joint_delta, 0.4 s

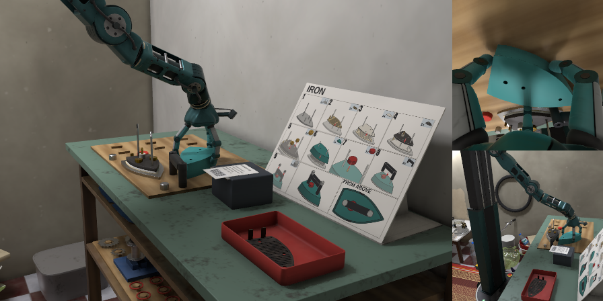R joints -17 35 30 40 -40 115, 550 189 42, 0 0 -100, -55 -83 0, 112, tips 0 -71 152, 44 25 152, -61 35 152. Torso joints 833. Base. Camera 238 -1181 440, 26 93 -26, 96 -27 1

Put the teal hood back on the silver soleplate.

R500500500500500500480t500519501i480488496m524487501 B500500500
